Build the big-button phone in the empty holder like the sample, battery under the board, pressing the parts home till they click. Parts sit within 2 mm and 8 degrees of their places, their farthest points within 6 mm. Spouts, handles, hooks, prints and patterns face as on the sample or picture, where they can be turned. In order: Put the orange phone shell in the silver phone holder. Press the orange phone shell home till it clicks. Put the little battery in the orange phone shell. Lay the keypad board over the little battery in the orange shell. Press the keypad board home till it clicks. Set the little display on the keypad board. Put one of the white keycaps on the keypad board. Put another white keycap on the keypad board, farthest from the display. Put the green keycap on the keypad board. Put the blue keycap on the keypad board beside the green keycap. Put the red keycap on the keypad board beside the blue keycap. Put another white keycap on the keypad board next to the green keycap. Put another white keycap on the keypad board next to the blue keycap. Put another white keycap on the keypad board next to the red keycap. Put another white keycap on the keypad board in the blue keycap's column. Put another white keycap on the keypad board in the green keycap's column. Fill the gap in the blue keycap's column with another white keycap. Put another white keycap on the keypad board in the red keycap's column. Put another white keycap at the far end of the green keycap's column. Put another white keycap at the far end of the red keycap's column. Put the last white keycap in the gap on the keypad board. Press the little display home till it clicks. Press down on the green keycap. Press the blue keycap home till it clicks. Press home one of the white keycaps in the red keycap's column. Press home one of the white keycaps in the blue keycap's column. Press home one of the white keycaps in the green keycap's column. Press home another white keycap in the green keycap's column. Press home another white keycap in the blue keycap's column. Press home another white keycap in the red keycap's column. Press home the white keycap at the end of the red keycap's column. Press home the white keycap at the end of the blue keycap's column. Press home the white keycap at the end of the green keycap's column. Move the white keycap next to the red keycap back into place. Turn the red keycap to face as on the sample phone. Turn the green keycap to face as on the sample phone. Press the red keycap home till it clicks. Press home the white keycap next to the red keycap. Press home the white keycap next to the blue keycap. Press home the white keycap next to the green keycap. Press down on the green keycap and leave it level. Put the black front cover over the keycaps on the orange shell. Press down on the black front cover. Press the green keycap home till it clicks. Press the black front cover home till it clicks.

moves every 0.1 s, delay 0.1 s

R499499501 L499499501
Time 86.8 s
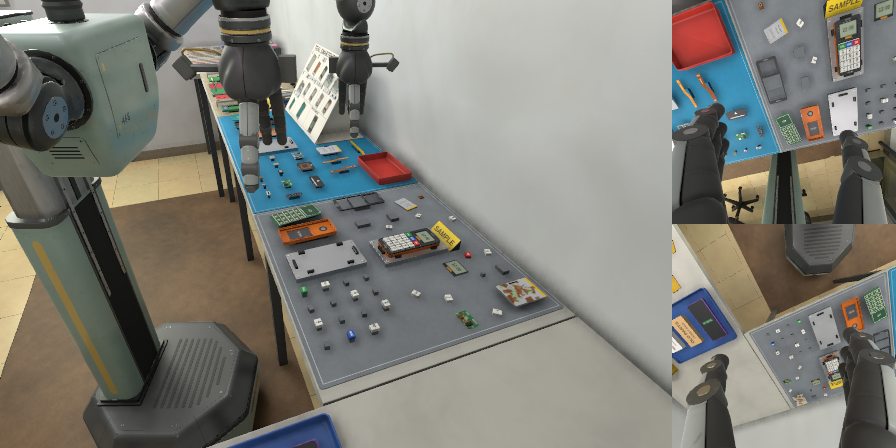C534 R473558379499600500499500600126t500425645i523574647m500574647r477574647e405481346 L509575472500600499502499400126t500576645i523426647m500426647r477426647e447494516

R499497501 L498498501
R498493501e502494501 L498494501e501495498
R498487502e503487501 L498487501e502489499
R499481502e503482501 L498481501e502484498
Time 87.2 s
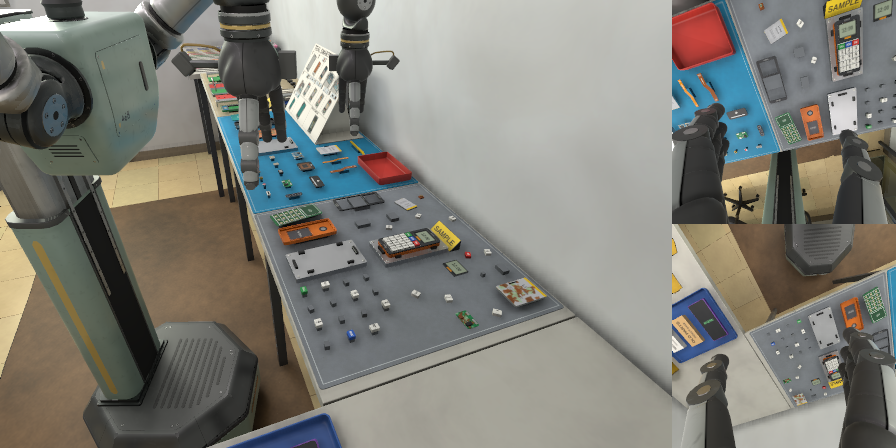C534 R473556379499600500499500600126t500425645i523574647m500574647r477574647e405480346 L509573472500600499502499400126t500576645i523426647m500426647r477426647e447493516

R499477501e502479502 L499477501e501481497
R498473501e501477504 L499473501e499478496
R498475501e502477503 L499475501e500479497
R499477501e503478502 L499477501e501480498
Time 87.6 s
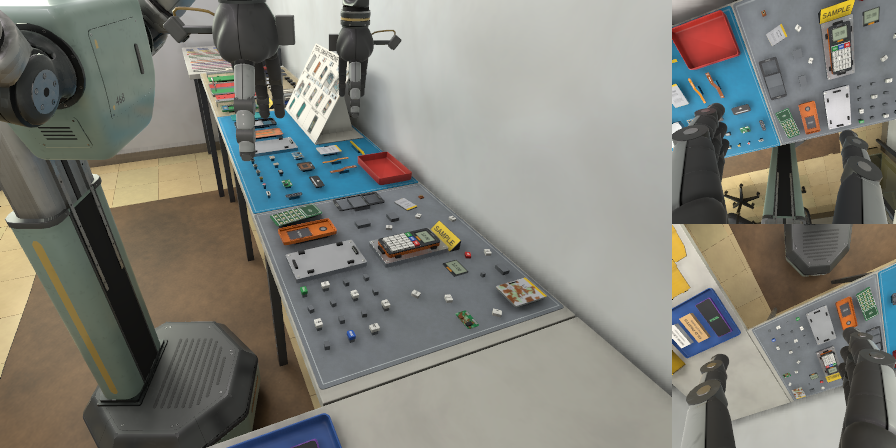C534 R473546379499600500499500600126t500425645i523574647m500574647r477574647e405471347 L509563472500600499502499400126t500576645i523426647m500426647r477426647e447484515

R499478501e503479502 L499479502e501480498
R499478501e503479502 L499479502e501481498
R499478502e503480502 L498479501e501481498
R499478502e503480502 L498478501e501481498
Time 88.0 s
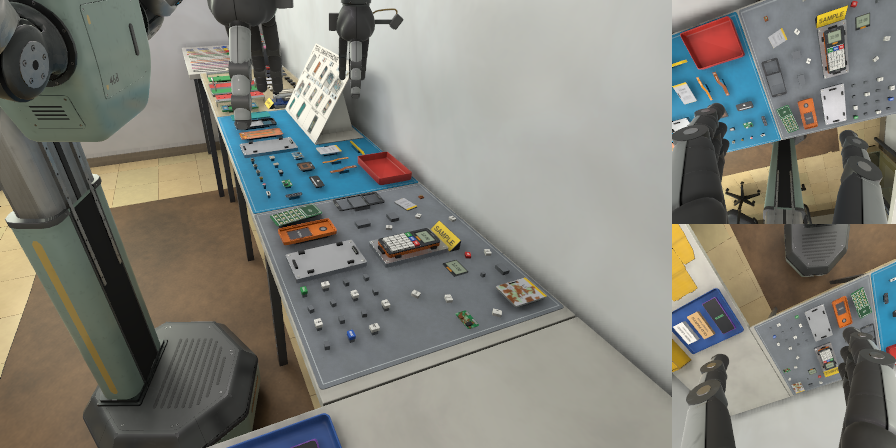C534 R473536379499600500499500600126t500425645i523574647m500574647r477574647e404461347 L509554472500600499502499400126t500576645i523426647m500426647r477426647e447475515

R498480501e503480501 L498480501e501482498
R498481501e503480501 L499481501e502482498
R499479501e503479501 L499479501e501481498
R499478501e503479501 L499478501e501480498
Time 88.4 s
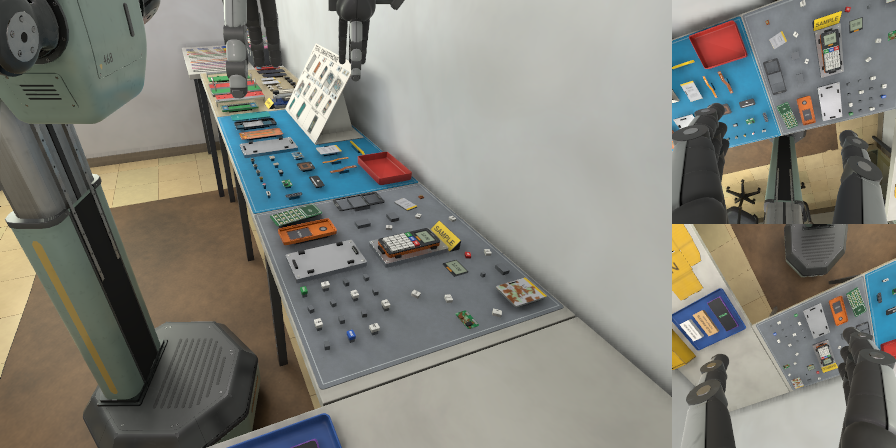C534 R473528379499600500499500600126t500425645i523574647m500574647r477574647e405452347 L509545472500600499502499400126t500576645i523426647m500426647r477426647e447466515

R498478501e503479501 L498478502e501481498
R498478502e502479502 L498479502e501481498
R498479502e503479502 L498480501e501482498
R499483501e504482500 L498483501e503483499
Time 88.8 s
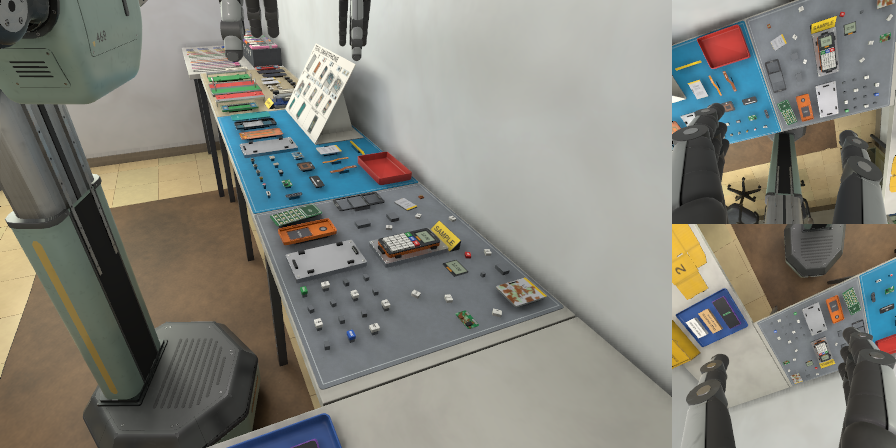C534 R473518379499600500499500600126t500425645i523574647m500574647r477574647e404443347 L509535472500600499502499400126t500576645i523426647m500426647r477426647e446456515

R499488501e505486499 L499488501e503487500
L499495501
hold
hold
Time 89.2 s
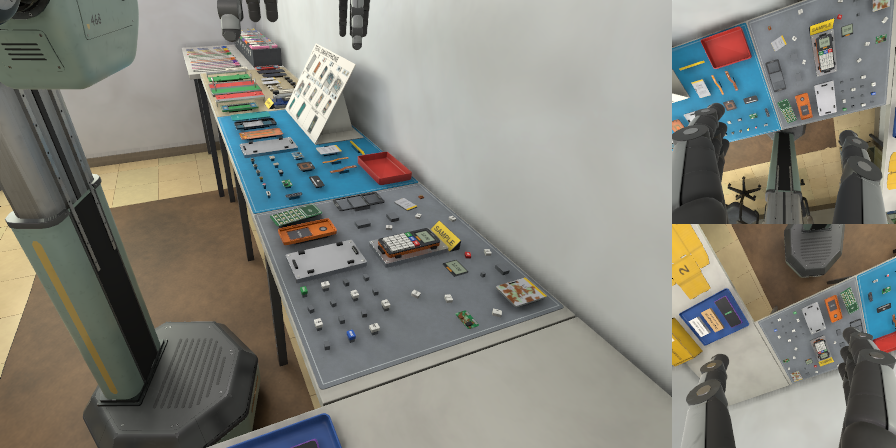C534 R473515379499600500499500600126t500425645i523574647m500574647r477574647e405437346 L509532472500600499502499400126t500576645i523426647m500426647r477426647e447450516

hold
hold
hold
B501498506
B502495516
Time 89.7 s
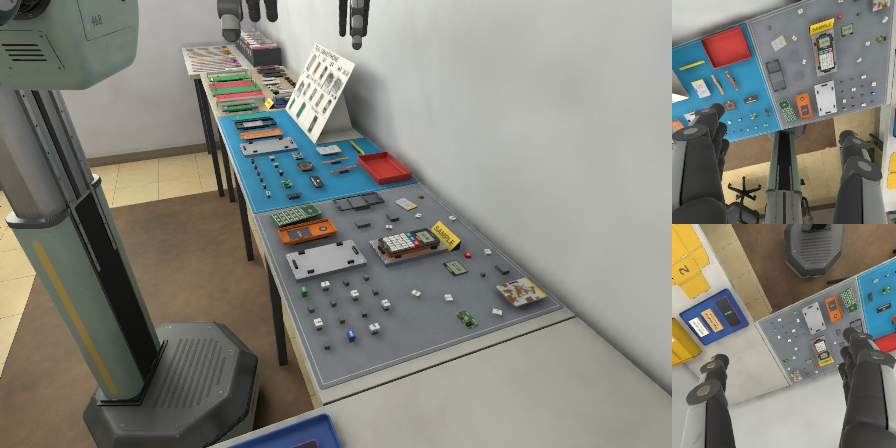C534 R473514379499600500499500600126t500425645i523574647m500574647r477574647e405437346 L509532472500600499502499400126t500576645i523426647m500426647r477426647e447450516

B503492529
B504489540
B506486550
B508483559
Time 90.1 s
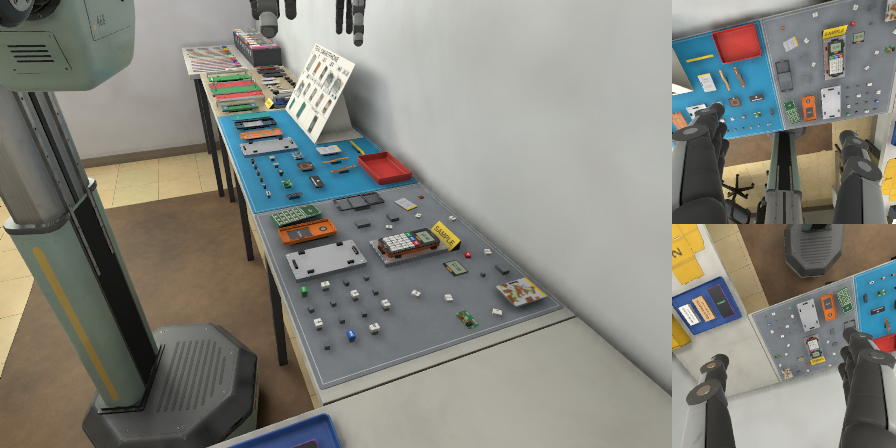C534 R482515386499600500489500599126t500425645i523574647m500574647r477574647e415437347 L508532483500600499512499401126t500576645i523426647m500426647r477426647e443451519

B508481567
B509480571
B509479575
B510479576
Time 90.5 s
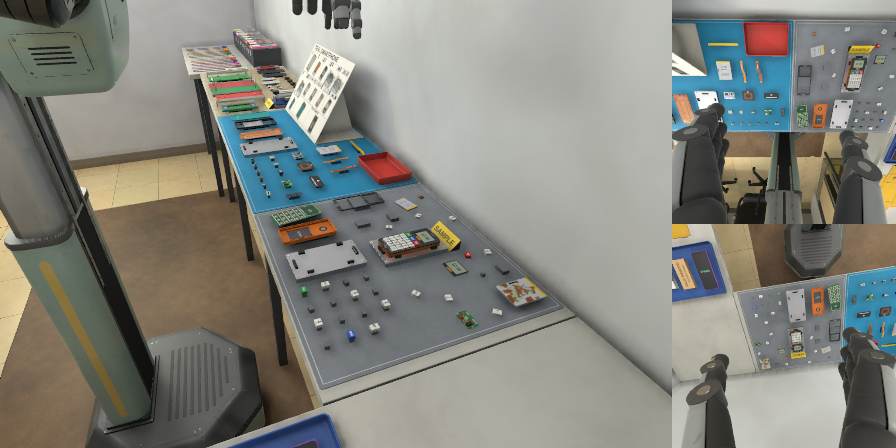C534 R498515405499600500469500595126t500425645i523574647m500574647r477574647e440437352 L504532504500600499532499405126t500576645i523426647m500426647r477426647e433451526

B509480574
B509481572
B508482565
B508483559
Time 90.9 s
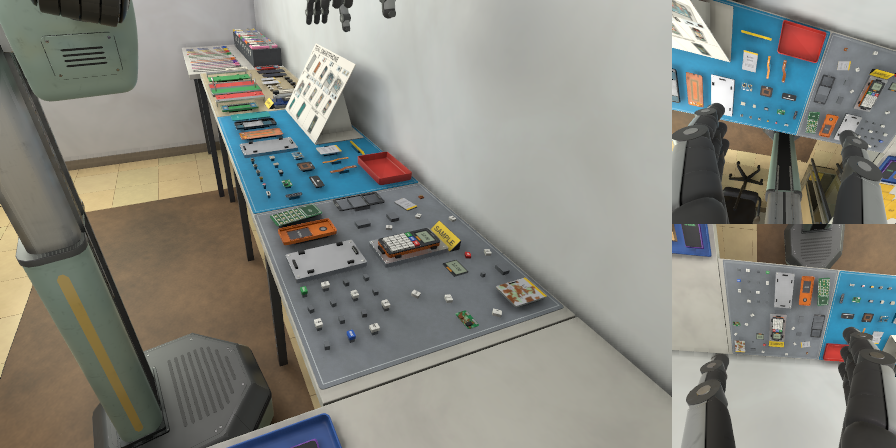C534 R510515428499600500448500586126t500425645i523574647m500574647r477574647e466437364 L494532527500600499552499415126t500576645i523426647m500426647r477426647e420451532

B506486550
B504489539
B503492528
B502495517
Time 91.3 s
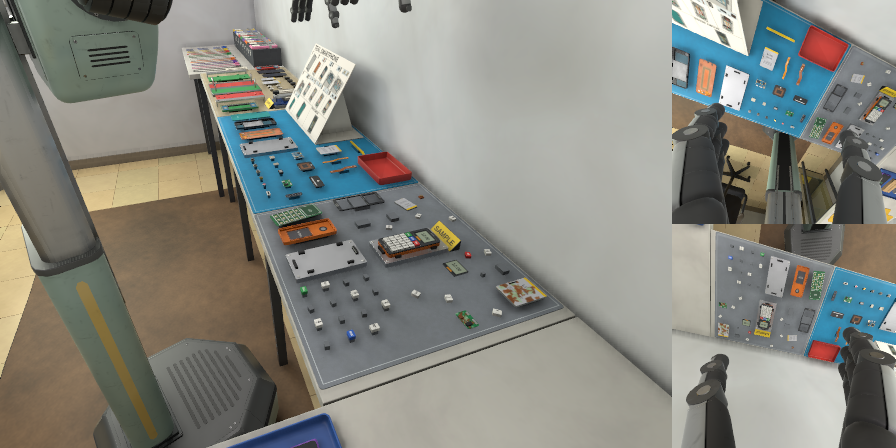C534 R516515444499600499437500577126t500425645i523574647m500574647r477574647e482437375 L485532539500600499564499423126t500576645i523426647m500426647r477426647e410450534

hold
hold
hold
hold
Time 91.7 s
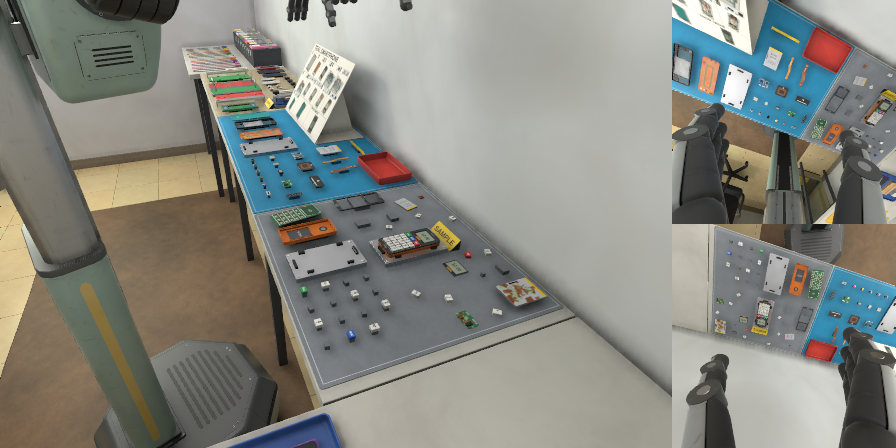C534 R516514446499600500435500576126t500425645i523574647m500574647r477574647e485437377 L484531541500600499565499424126t500576645i523426647m500426647r477426647e408450535

hold
hold
R499499500
R500499497500501500500
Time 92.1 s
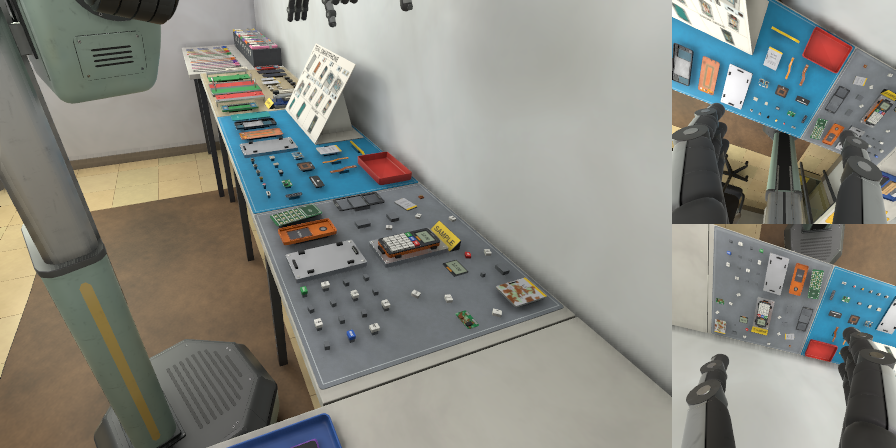C534 R516515446499600500435500576126t500425645i523574647m500574647r477574647e485437377 L484532541500600499565499424126t500576645i523426647m500426647r477426647e408451534

R502500493501503499500
R506501489501505499500
R509502485501506499500e499502491
R511503482502507498500e497503487
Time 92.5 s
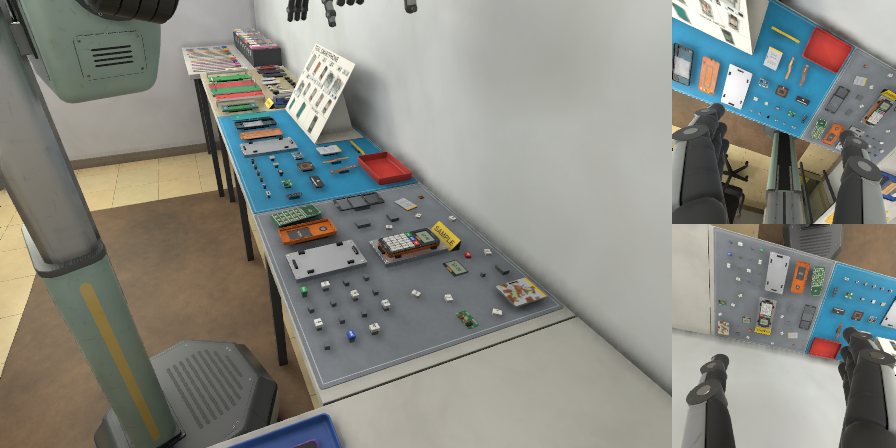C534 R519515442500600501440499580126t500425645i523574647m500574647r477574647e485438373 L484531541500600499565499424126t500576645i523426647m500426647r477426647e408450534

R513504478502508498500e498506483
R514506474502510499500e499509482
R514509472503511499500e498511479
R514513470503512499500e498513476
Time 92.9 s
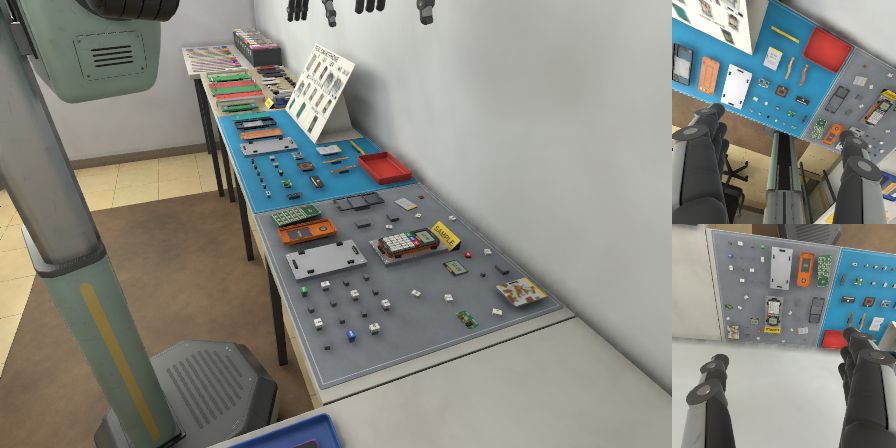C534 R525518433502600504451497587126t500425645i523574647m500574647r477574647e484441367 L484532541500600499565499424126t500576645i523426647m500426647r477426647e408450534

R514516467503513499500e499515475
R512519467504513500500e499518474
R509524468504513501500e499522474
R507529469504513502500e500525475
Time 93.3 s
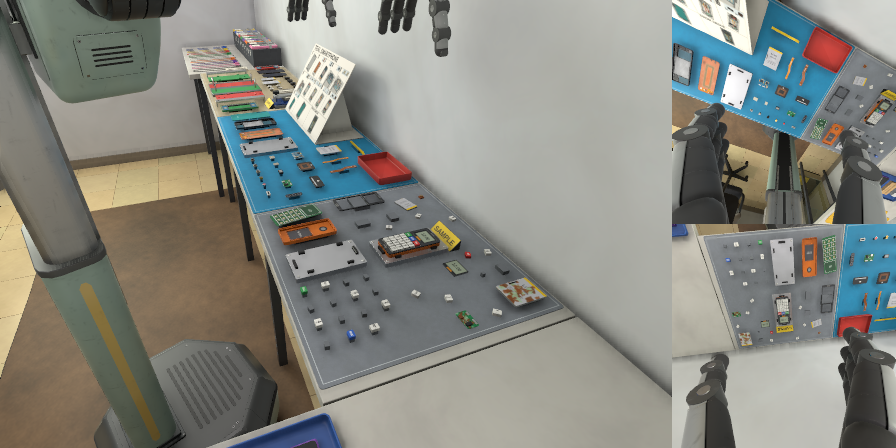C534 R532526418503599510468491594126t500425645i523574647m500574647r477574647e482449354 L484532541500600499565499424126t500576645i523426647m500426647r477426647e408450535

R504534472504513502500e502528477
R501539476503513503500e503531477
R497542481503512504500e504533480
R493546487504511505500e505537481
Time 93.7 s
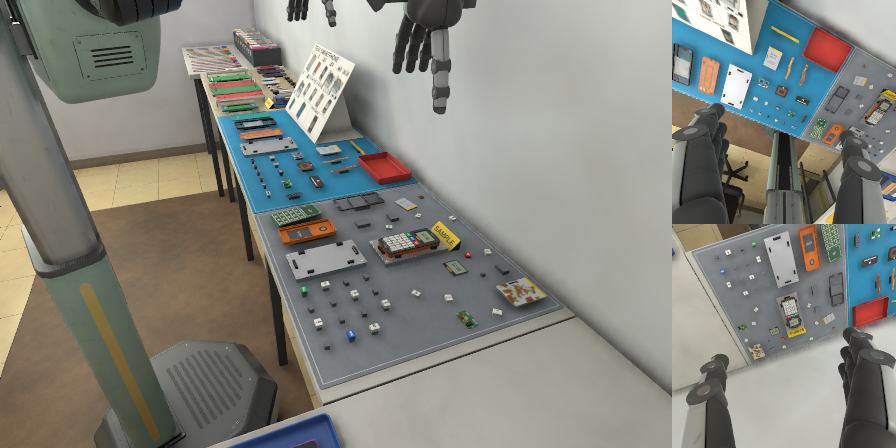C534 R533543407500599515488485598126t500425645i523574647m500574647r477574647e482461342 L484531540500600499565499424126t500576645i523426647m500426647r477426647e408451534

R489549494504509505500e507539485
R485551501503507506500e510541490
R481551508503506506500e512543495
R478550516503504506500e514545499
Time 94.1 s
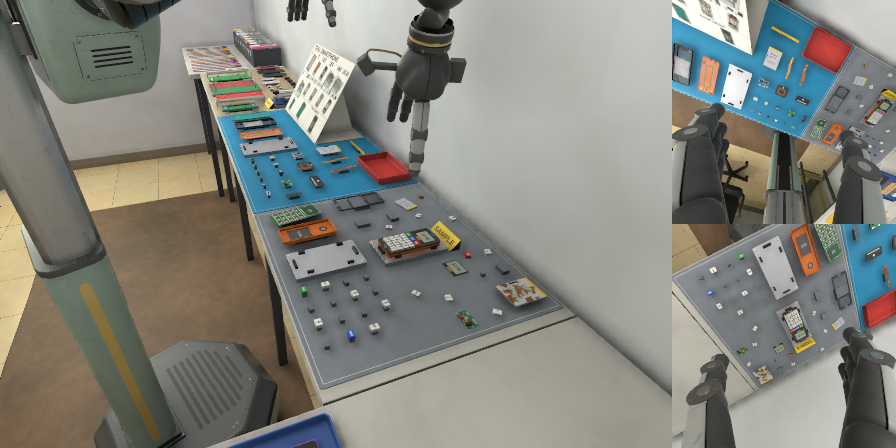C534 R529565406494597521502479598126t500425645i523574647m500574647r477574647e485478335 L484532540500600499565499424126t500576645i523426647m500426647r477426647e408451535

R475548522502502506500e516545503
R471545527501501506500e518542509
R469542531501499505500e519539514
R468538533501497504500e519537518
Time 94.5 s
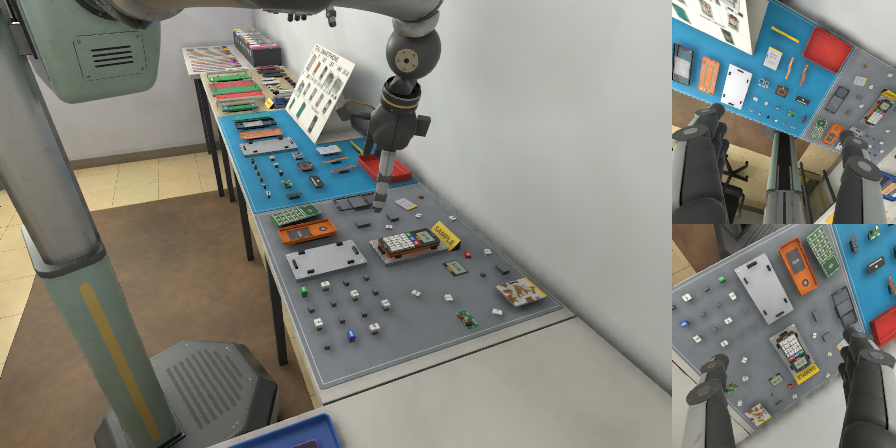C534 R517586417485596524507476597126t500425645i523574647m500574647r477574647e491497336 L484532541500600499565499424126t500576645i523426647m500426647r477426647e408451535

R467533534500496504500e520534521
R466530534499495503500e521527525
R468525532499494501500e520523528
R467523530498493500500e520519530
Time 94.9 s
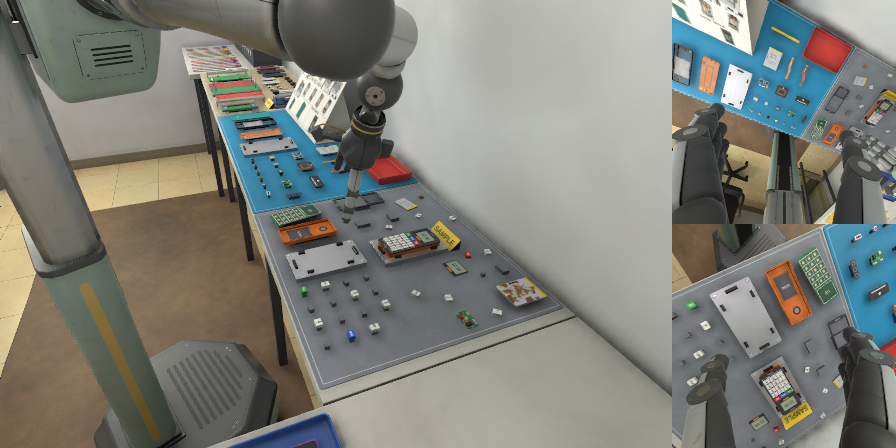C534 R503601431479595523501477597126t500425645i523574647m500574647r477574647e499511345 L484532541500600499565499424126t500576645i523426647m500426647r477426647e408450535

R468520526497493499500e520513532
R472516522497493497500e518510532
R474514517497492497500e516507532
R478512513497492496500e515502532
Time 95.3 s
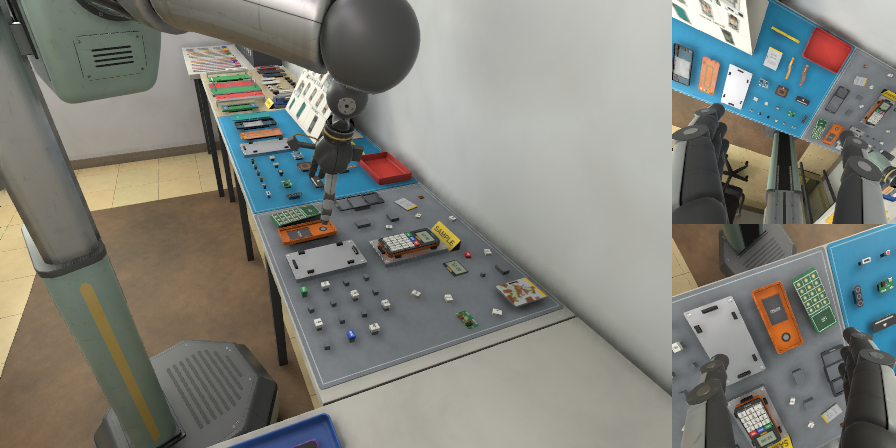C534 R491609442479596516490481598126t500425645i523574647m500574647r477574647e508517359 L484532541500600499565499424126t500576645i523426647m500426647r477426647e408451535

R482511510497492495500e514499531
R485509507497493495500e512497530
R488507505496493495500e511497528
R492505502496494494500e509495528
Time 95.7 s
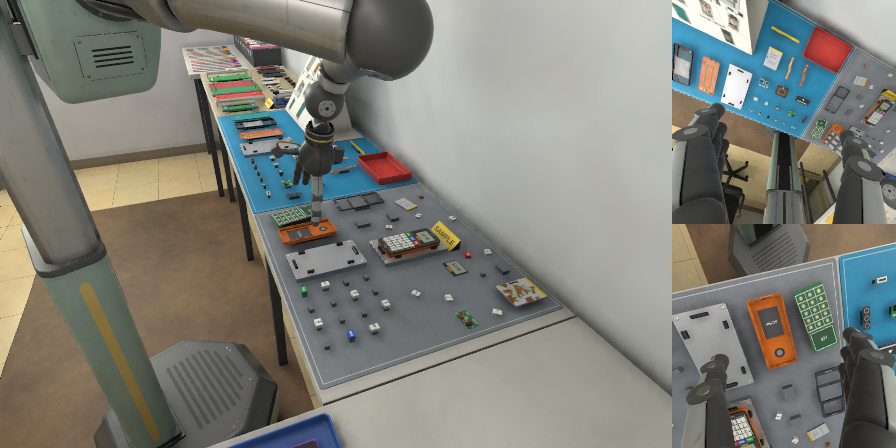C534 R484614446485598509477488597126t500425645i523574647m500574647r477574647e514517372 L484532541500600499565499424126t500576645i523426647m500426647r477426647e408451534

R494505500497495494500e508491524
R496504499498495494500e506491521
R498502498497495495500e505493520
R500501498497496495500e505493517
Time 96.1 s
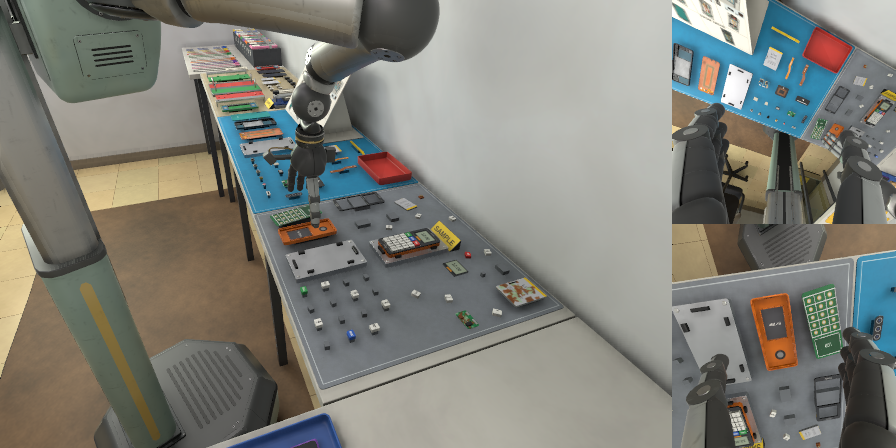C534 R482617445493600504468494595126t500425645i523574647m500574647r477574647e517514382 L484532541500600499565499424126t500576645i523426647m500426647r477426647e408450535

R501501498498497495500e504493514
R500501498499498496500
R500500498499498498500e501496508
R499500498499499499500e501496506
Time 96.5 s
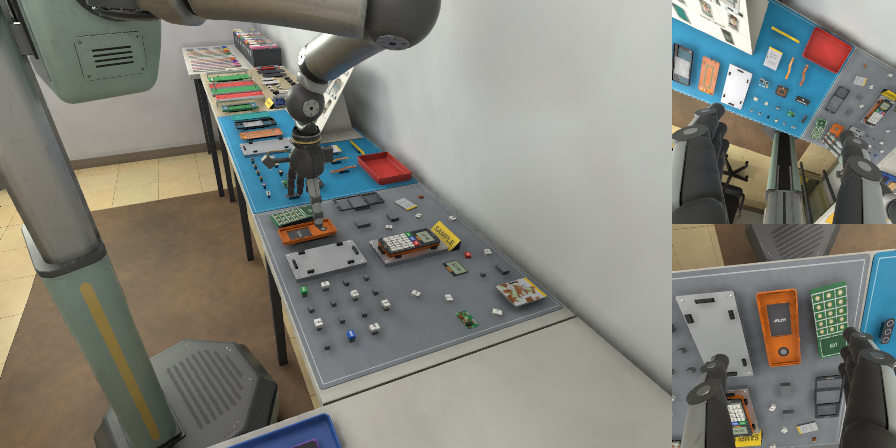C534 R483617444499600501464499593126t500425645i523574647m500574647r477574647e518512388 L484532541500600499565499424126t500576645i523426647m500426647r477426647e408451534

hold
hold
R499499500
hold
hold
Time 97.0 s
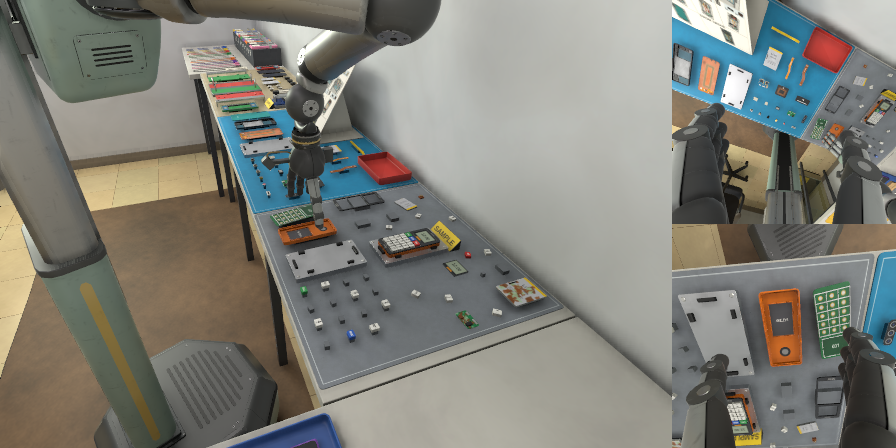C534 R484617444500600500464500593126t500425645i523574647m500574647r477574647e518510389 L484532541500600499565499424126t500576645i523426647m500426647r477426647e408450535

hold
hold
R497499500
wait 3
R498499500500499499500t500503500i500497500m500497500r500497500
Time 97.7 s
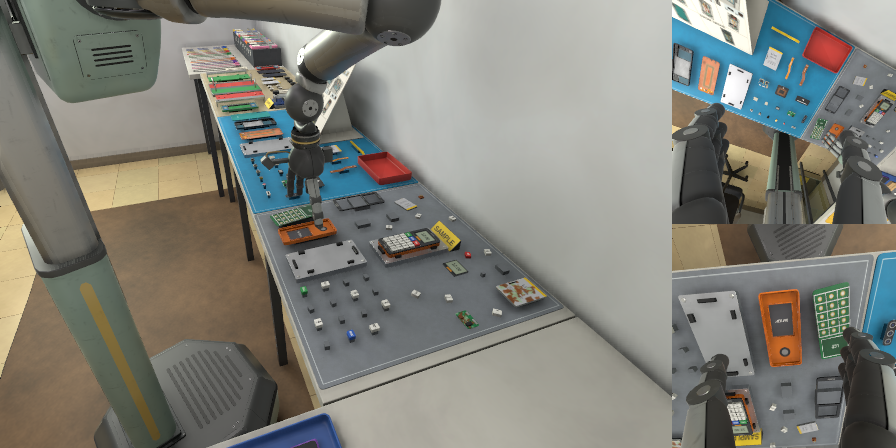C534 R483617444500600500464500593126t500425645i523574647m500574647r477574647e518511389 L484532541500600499565499424126t500576645i523426647m500426647r477426647e408450535

R498499500500499498500t500507500i500493500m500493500r500493500
Rt500509500i500491500m500491500r500491500
Rt500510500i500490500m500490500r500490500
Rt500509500i500490500m500490500r500490500
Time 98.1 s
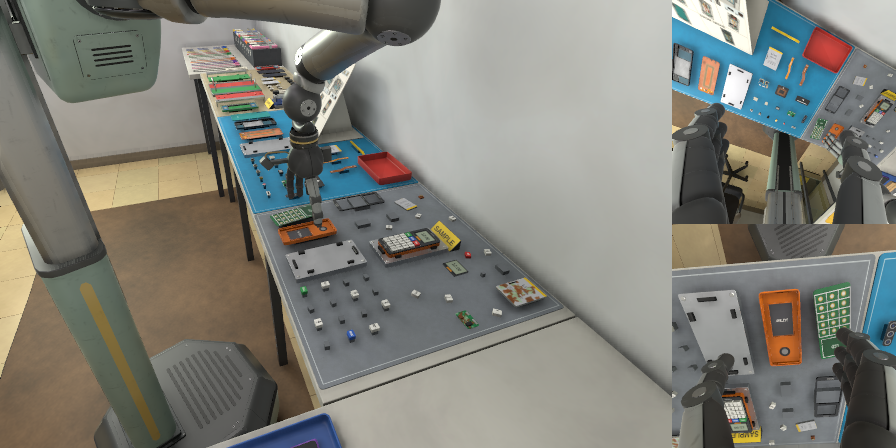C534 R483617444501600500463500593115t500433645i523565647m500565647r477565647e519511390 L484532541500600499565499424126t500576645i523426647m500426647r477426647e408450535

Rt500508499i500490499m500490499r500490499
Rt500506499i500489499m500489499r500489499
Rt500506500i500489500m500489500r500489500
Rt500507500i500495500m500495500r500495500
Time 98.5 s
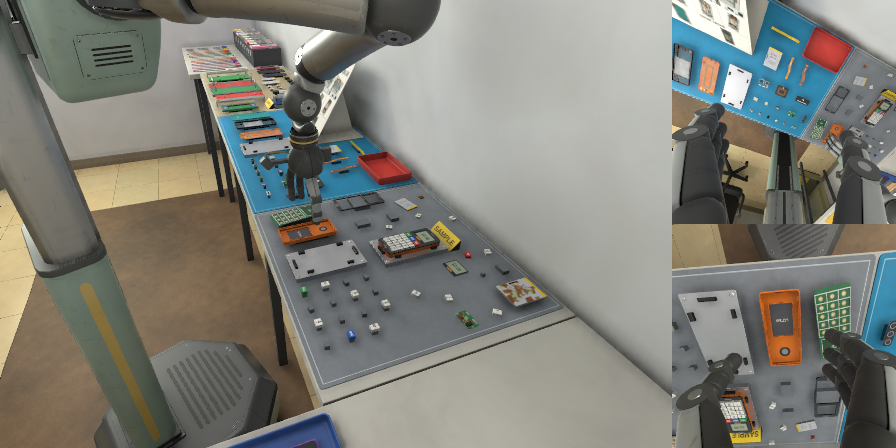C534 R483617444501600500463500593093t500442645i523552646m500552646r477552646e519511390 L484532541500600499565499424126t500576645i523426647m500426647r477426647e408450535

R499499500500499501500t500508499i500496500m500496500r500496500
Rt500507500i500499500m500499500r500499500
R499502500t500509500i500492500m500492500r500492500
R498509500t500499500i500499500m500499500r500499500
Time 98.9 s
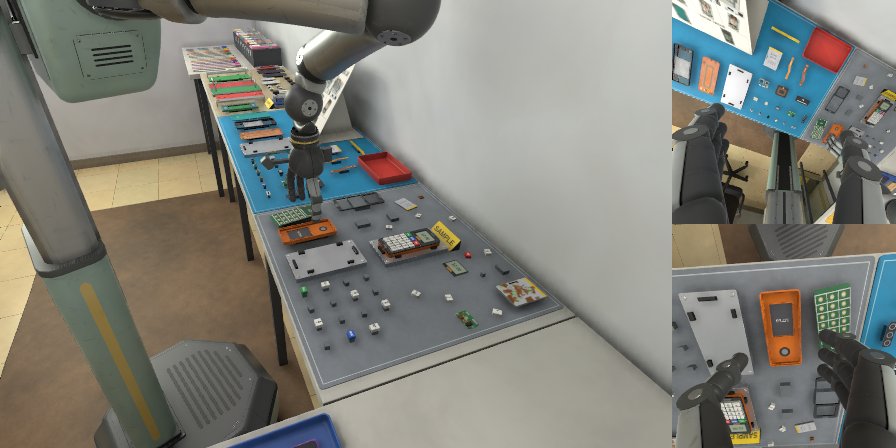C534 R483617444500600500462500592081t500449645i523547646m500547646r477547646e518511389 L484532541500600499565499424126t500576645i523426647m500426647r477426647e408450535

R498516500t500501500
R499521500t500501500
R499521500
R499515500
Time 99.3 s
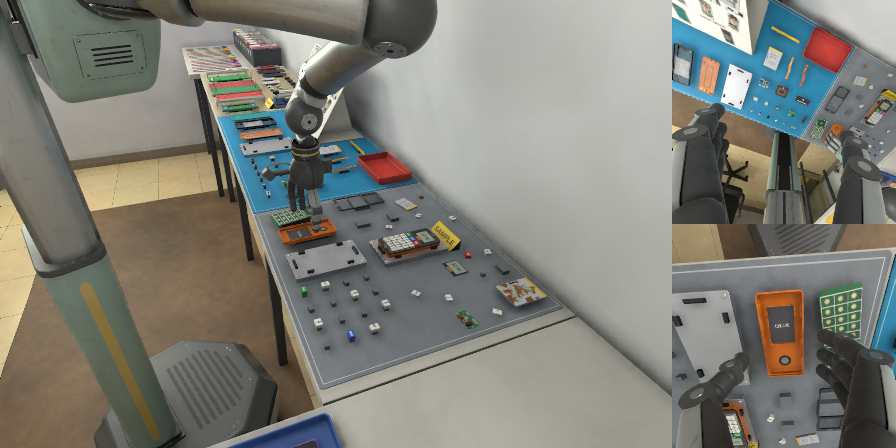C534 R483625444500600500462500592077t500451645i523546646m500546646r477546646e518515390 L484532541500600499565499424126t500576645i523426647m500426647r477426647e408450535

R499508500
hold
hold
hold
R498505501
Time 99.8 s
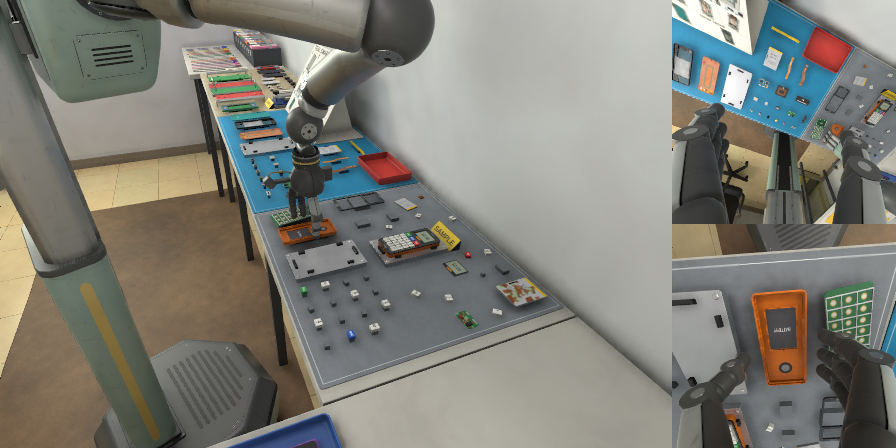C534 R483629444500600500462500592077t500452645i523546646m500546646r477546646e518517391 L484532541500600499565499424126t500576645i523426647m500426647r477426647e408450535

R498511501
R498511500
R499508500
Re501499504
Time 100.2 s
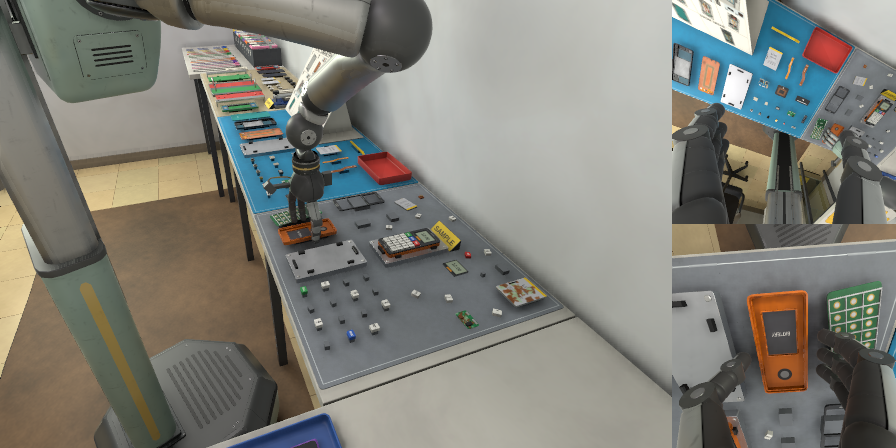C534 R483632444500600500462500592077t500452645i523546646m500546646r477546646e517520392 L484532541500600499565499424126t500576645i523426647m500426647r477426647e408450535

hold
R498499499
hold
Rt500502500i500498500m500498500r500498500
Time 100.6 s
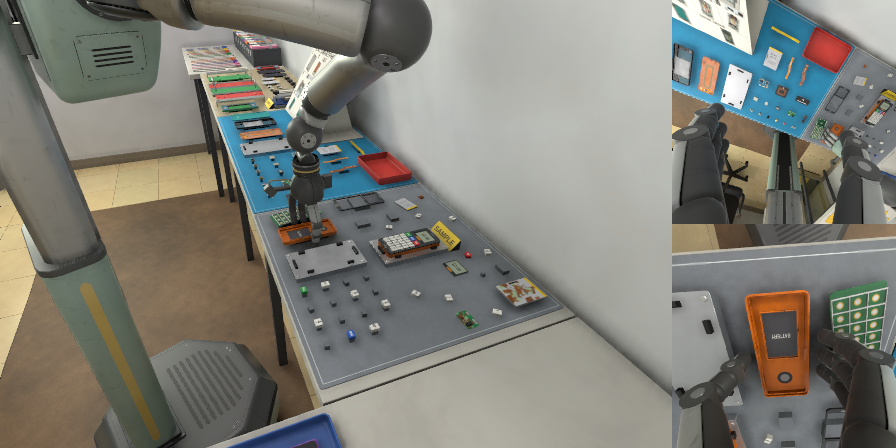C534 R483634444500600500462500592077t500452645i523546646m500546646r477546646e518519393 L484532541500600499565499424126t500576645i523426647m500426647r477426647e408450534

Rt500505500i500495500m500495500r500495500
Ri500495500m500495500r500495500
Ri500495500m500495500r500495500
Rt500504500i500495500m500495500r500495500
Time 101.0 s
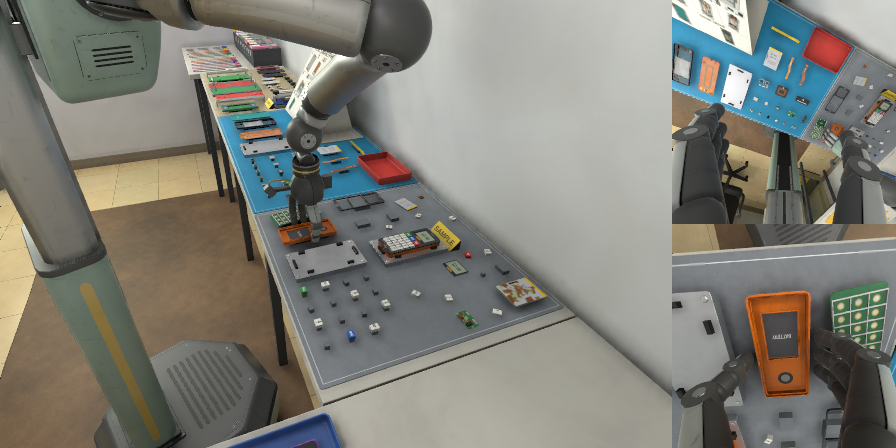C534 R483634444500600500462500592069t500455645i523542646m500542646r477542646e518519392 L484532541500600499565499424126t500576645i523426647m500426647r477426647e408450534

Rt500504500i500495500m500495500r500495500
Rt500504500i500495500m500495500r500495500
Rt500505500i500495500m500495500r500495500
Rt500505500i500495500m500495500r500495500
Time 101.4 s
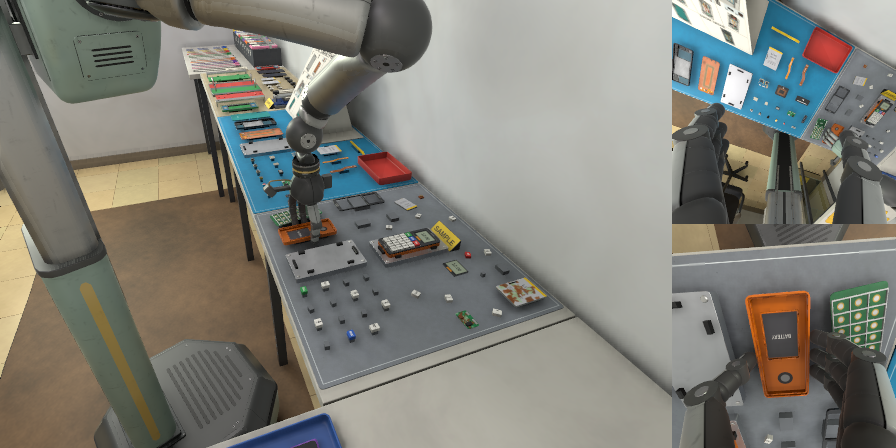C534 R483634444500600500462500592060t500459645i523536646m500536646r477536646e518519392 L484532541500600499565499424126t500576645i523426647m500426647r477426647e408450534

Rt500500499i500495500m500495500r500495500
Rt500503499i500499500m500499500r500499500
Rt500508499i500498500m500498500r500498500
Rt500514498i500497499m500497499r500497499
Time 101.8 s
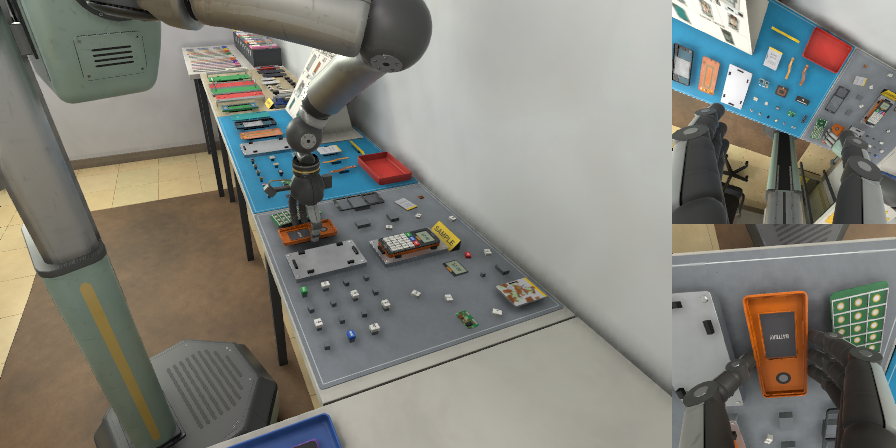C534 R483634444500600500462500592058t500459645i523534647m500534647r477534647e518519392 L484532541500600499565499424126t500576645i523426647m500426647r477426647e408450534

Ri500496499m500496499r500496499
Ri500494499m500494499r500494499
Ri500493499m500493499r500493499
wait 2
R499496500
R499493499
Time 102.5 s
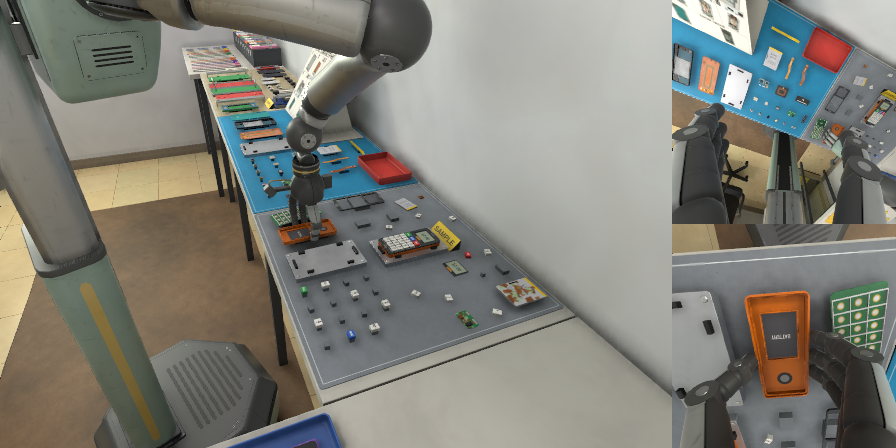C534 R483634444500600500462500592056t500461645i523535646m500535646r477535646e518519392 L484532541500600499565499424126t500576645i523426647m500426647r477426647e408450534

R502489494
R506488486
R512491472
R518496459
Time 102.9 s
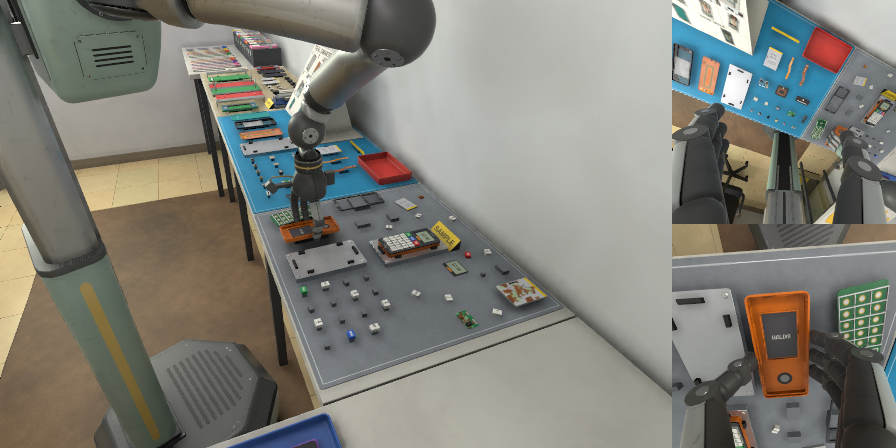C534 R485629440500600500462500592056t500461645i523535646m500535646r477535646e517517388 L484532541500600499565499424126t500576645i523426647m500426647r477426647e408450534

R520499455500501500500
R519500458
R512499472
R505499486
